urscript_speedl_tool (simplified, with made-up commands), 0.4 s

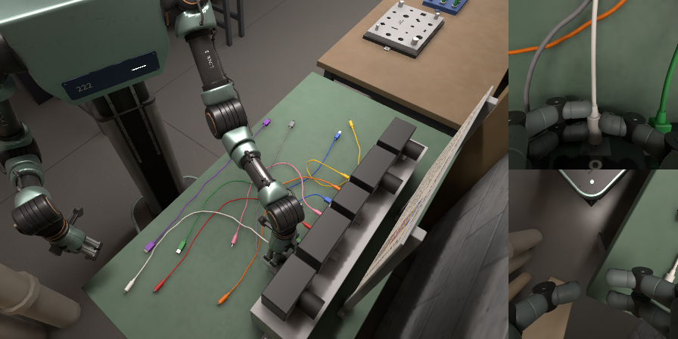R -488 867 326, 0 100 0, 99 0 -16, 21, tips 0 -20 130, 12 18 130, -12 19 131. L 67 927 342, 2 100 -5, 69 2 72, 5, tips 0 13 128, 12 -9 130, -12 -10 131. Base. Camera 954, -1 82 57, 100 2 0

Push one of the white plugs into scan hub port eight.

right: speedl(in_tool([0.000, -0.001, 0.000, 0.00, 0.00, 0.00]), a=5)
right: rq_move(212)
right: set_thumb([0.000, 0.000, 0.000])
right: set_index([0.000, 0.000, 0.000])
right: set_middle([0.000, 0.000, 0.000])
left: speedl(in_tool([-0.036, 0.003, -0.007, 0.00, 0.00, 0.00]), a=5)
left: rq_move(255)
left: set_thumb([0.000, 0.000, 0.000])
left: set_index([0.000, 0.000, 0.000])
left: set_middle([0.000, 0.000, 0.000])
set_base([-0.001, -0.001, 0.000])
